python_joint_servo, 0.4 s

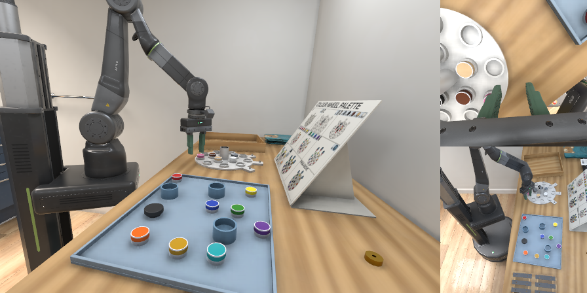R joints 10 20 110 0 49 58, 387 -121 61, 1 0 -100, -92 -38 -1, 39. Torso joints 355. Camera 228 -847 249, 32 92 -22, 95 -32 5
arm.servo_j([0.168, 0.348, 1.928, 0.003, 0.859, 1.009])
arm.gripper.move(0.039)
torso.move(0.355)

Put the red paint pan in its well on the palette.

arm.servo_j([0.460, 0.337, 1.942, -0.004, 0.860, 0.702])
